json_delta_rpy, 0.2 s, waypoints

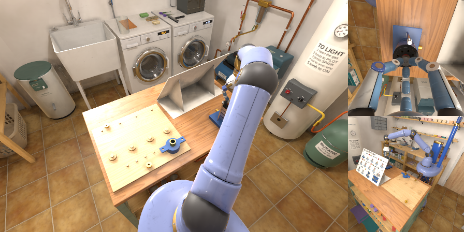R 432 -450 158, 1 0 -100, 93 -36 0, 15, tips 0 -15 147, 14 8 147, -13 8 147. Base. Head -29 49. Camera 9 113 754, 58 -32 -75, -48 -88 0

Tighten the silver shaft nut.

{"arm": {"position": {"x": -0.1, "y": 0.6, "z": -1.2}, "rotation": {"roll": -0.1, "pitch": -0.2, "yaw": 28.8}, "thumb": {"thumb_x": 0.0, "thumb_y": -0.3, "thumb_z": -0.4}, "index": {"index_x": 0.3, "index_y": 0.5, "index_z": 0.3}, "middle": {"middle_x": 0.4, "middle_y": -0.3, "middle_z": 0.0}}, "base": {"forward": 0.1, "left": 0.0, "turn_left": 0.0}}
